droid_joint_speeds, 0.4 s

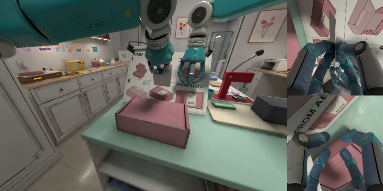R joints 91 51 -89 79 102 -79 -110, 546 -238 155, -1 0 -100, -90 43 1, 26, tips 0 -20 123, 20 0 123, 0 20 123, -20 0 123. L joints 79 11 -62 85 -144 78 106, 538 -112 200, 64 -30 -71, 75 43 50, 2, tips 0 8 122, 7 0 122, 0 -7 121, -8 0 121. Torso joints 458. Base. Head -6 24. Camera 172 -8 265, 91 -9 -41, -10 -100 0

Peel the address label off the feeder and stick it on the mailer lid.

[-0.01, -0.02, 0.00, -0.04, 0.00, 0.00, -0.02, 0.79, 0.000, 0.000, 0.000, 0.000, 0.000, 0.000, 0.000, 0.000, 0.000, 0.000, 0.000, 0.000, 0.00, 0.00, 0.00, -0.03, 0.01, -0.02, -0.02, 1.00, 0.000, -0.003, -0.002, 0.000, 0.000, -0.002, 0.000, 0.002, 0.000, 0.002, 0.000, -0.002, 0.000, -0.006, -0.003, 0.113, 0.00, 0.00]
